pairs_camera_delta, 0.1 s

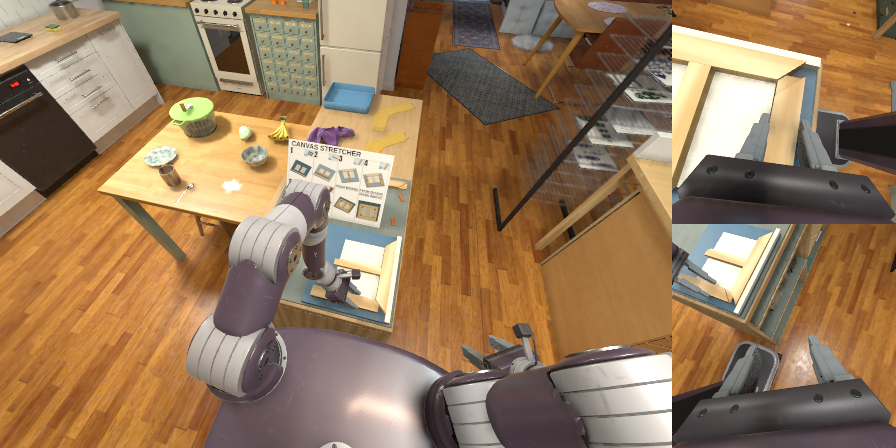R 359 306 661, -16 4 99, 96 -24 16, 66. L 62 255 904, 56 59 57, -24 78 -57, 40. Base. Camera 929, 0 -59 -81

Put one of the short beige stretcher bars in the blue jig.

R: position x=+1 y=+0 z=+0 | L: position x=+14 y=+2 z=-2 rotation rx=-0.1 ry=+0.0 rz=+0.1 grip=-10 | base forward=+0 left=+0 turn_left=+0.0
